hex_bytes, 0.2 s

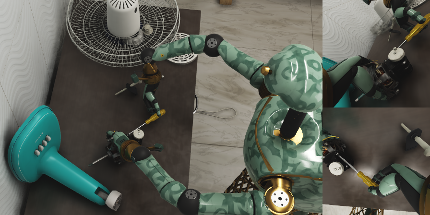R 32 1568 886, 41 37 -83, -31 92 25, 10, tips 13 27 104, 18 50 106, 3 50 105. L -87 1567 762, -12 99 12, 61 17 -78, 71, tips 4 1 103, 19 -84 106, 4 -81 105. Camera 1615, 3 86 50, 100 -3 0

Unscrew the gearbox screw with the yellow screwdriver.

800800800800800800FE58008008008017F47EF8008008008008008008008008004E8800800800800800800800800800
